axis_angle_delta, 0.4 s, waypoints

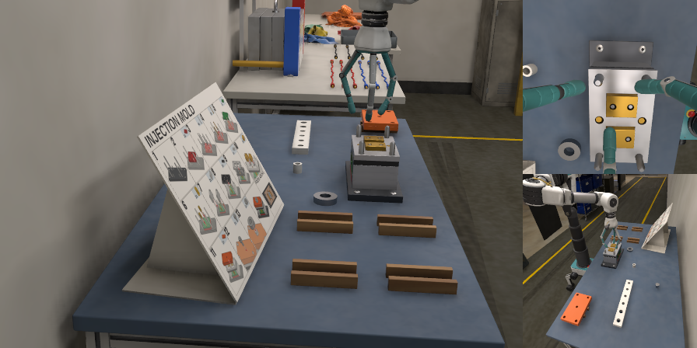R 502 -351 162, 1 -2 -100, -87 50 -2, 62, tips 0 -37 199, 32 19 200, -33 19 199. Base. Camera 650 1183 532, 6 -94 -33, -100 -7 1

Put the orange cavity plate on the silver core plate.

position: 0.0 -0.2 -0.1; rotation: 0.89 0.18 0.43 0.1; gripper: 6.2; thumb: 0.0 0.0 0.0; index: 0.1 0.0 0.0; middle: 0.0 0.0 0.0
base: 0.9 -10.3 1.6
